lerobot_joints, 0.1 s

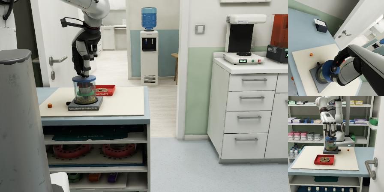R joints 37 -2 103 14 68 -83, 534 -213 164, -1 -1 -100, 97 24 -1, 38, tips 21 37 176, 34 96 178, 9 96 177, -14 57 94, -30 55 85. Torso joints 426. Base. Camera -517 -143 397, 90 -29 -32, -31 -95 -1
{"j1.pos": 37.0, "j2.pos": -1.6, "j3.pos": 103.2, "j4.pos": 14.3, "j5.pos": 67.9, "j6.pos": -82.5, "grip.pos": 28, "thumb_x.pos": 21.4, "thumb_y.pos": 36.7, "thumb_z.pos": 176.1, "index_x.pos": 33.6, "index_y.pos": 96.0, "index_z.pos": 177.9, "middle_x.pos": 9.2, "middle_y.pos": 96.0, "middle_z.pos": 177.5, "ring_x.pos": -14.2, "ring_y.pos": 56.8, "ring_z.pos": 93.7, "little_x.pos": -30.2, "little_y.pos": 55.2, "little_z.pos": 84.7, "t1.pos": 425.6, "forward.pos": 0.0, "left.pos": 0.0, "turn_left.pos": 0.0}

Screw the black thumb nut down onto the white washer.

{"j1.pos": 38.9, "j2.pos": 5.1, "j3.pos": 95.8, "j4.pos": 13.2, "j5.pos": 83.2, "j6.pos": -105.4, "grip.pos": 28, "thumb_x.pos": 20.9, "thumb_y.pos": 36.0, "thumb_z.pos": 176.1, "index_x.pos": 33.6, "index_y.pos": 96.0, "index_z.pos": 177.9, "middle_x.pos": 8.7, "middle_y.pos": 95.8, "middle_z.pos": 177.4, "ring_x.pos": -14.3, "ring_y.pos": 56.9, "ring_z.pos": 93.2, "little_x.pos": -30.5, "little_y.pos": 55.9, "little_z.pos": 84.3, "t1.pos": 425.6, "forward.pos": 0.1, "left.pos": -0.2, "turn_left.pos": 0.0}
